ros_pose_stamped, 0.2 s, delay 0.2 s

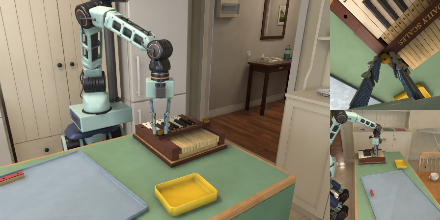R 523 74 108, -1 0 -100, 50 87 -1, 27. Base. Camera 1254 -379 472, -79 52 -32, 55 84 0
pose: {position: {x: 0.5235, y: 0.0738, z: 0.1081}, orientation: {x: -0.257, y: -0.966, z: 0.002, w: 0.004}}
gripper: {position: 0.0266}
base: {forward: 0.0000, left: 0.0000, turn_left: 0.000}

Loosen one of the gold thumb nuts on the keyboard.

pose: {position: {x: 0.5244, y: 0.0734, z: 0.1091}, orientation: {x: 0.167, y: -0.986, z: 0.001, w: 0.004}}
gripper: {position: 0.0168}
base: {forward: -0.0001, left: 0.0002, turn_left: 0.000}
